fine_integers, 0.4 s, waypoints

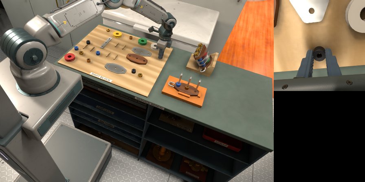R 629 -362 829, 0 -1 -100, 100 -4 0, 21. Base. Camera -315 -535 1585, 62 20 -76, 38 -92 7
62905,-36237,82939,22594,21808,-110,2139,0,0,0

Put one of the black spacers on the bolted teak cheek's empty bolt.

62444,-36850,85757,22604,21820,-123,33,3,0,0
